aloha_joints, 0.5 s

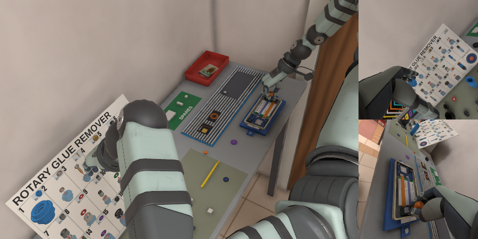R joints 138 65 -18 108 -10 -12 -105, 373 -385 40, 1 -1 -100, 72 70 0, 0, tips 13 32 104, 21 45 105, 5 40 103, -8 36 47. L joints 147 62 57 120 72 -1 -34, 468 292 331, 0 0 -100, -100 0 0, 81, tips 13 10 103, 18 -89 104, 3 -89 105, -11 -90 102. Torso joints 825. Base. Camera 90 513 879, 45 -54 -71, -83 -54 -11
[2.574, 1.084, 0.987, 2.103, 1.260, -0.009, -0.599, 1.00, 0.013, 0.010, 0.103, 0.018, -0.089, 0.104, 0.003, -0.089, 0.105, -0.011, -0.090, 0.102, 2.403, 1.134, -0.314, 1.886, -0.181, -0.209, -1.825, 0.00, 0.013, 0.032, 0.104, 0.021, 0.045, 0.105, 0.005, 0.040, 0.103, -0.008, 0.036, 0.047, 0.825, 0.000, 0.000, 0.000]

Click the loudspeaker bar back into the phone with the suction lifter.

[2.570, 1.079, 0.986, 2.099, 1.258, -0.009, -0.599, 1.00, 0.013, 0.010, 0.103, 0.018, -0.089, 0.104, 0.003, -0.089, 0.105, -0.011, -0.090, 0.102, 2.356, 1.164, -0.264, 1.861, -0.162, -0.212, -1.845, 0.00, 0.014, 0.042, 0.101, 0.019, 0.039, 0.103, 0.005, 0.038, 0.102, -0.008, 0.036, 0.047, 0.825, 0.000, 0.000, 0.000]
